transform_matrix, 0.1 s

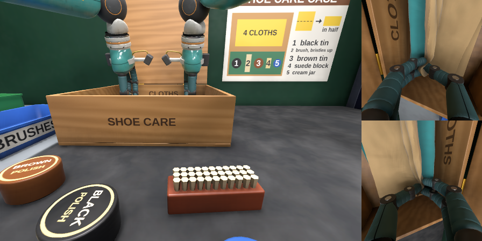R 661 -31 55, 35 0 -94, 94 0 35, 0, tips 0 -9 142, 12 9 145, -12 5 145. L 659 160 56, 36 0 -93, -93 0 -36, 0, tips 0 10 143, 12 1 145, -12 -2 142. Base. Head 0 17. Camera 182 0 124, 96 0 -29, 0 -100 0
right matrix: 0.003 0.938 0.347 0.661 1.000 -0.003 0.000 -0.031 0.001 0.347 -0.938 0.055; gripper: 0.000; thumb: 0.000 -0.009 0.142; index: 0.012 0.009 0.145; middle: -0.012 0.005 0.145
left matrix: 0.005 -0.934 0.357 0.659 -1.000 -0.004 0.002 0.160 -0.001 -0.357 -0.934 0.056; gripper: 0.000; thumb: 0.000 0.010 0.143; index: 0.012 0.001 0.145; middle: -0.012 -0.002 0.142
base: 0.000 0.000 0.000
head: 0.000 0.299

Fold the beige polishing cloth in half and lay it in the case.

right matrix: 0.003 0.934 0.358 0.662 1.000 -0.003 0.000 -0.032 0.001 0.358 -0.934 0.056; gripper: 0.006; thumb: 0.000 -0.016 0.145; index: 0.012 0.015 0.146; middle: -0.012 0.015 0.146
left matrix: 0.005 -0.928 0.373 0.660 -1.000 -0.004 0.002 0.160 0.000 -0.373 -0.928 0.057; gripper: 0.007; thumb: 0.000 0.015 0.145; index: 0.012 -0.015 0.146; middle: -0.012 -0.015 0.147
head: 0.002 0.297
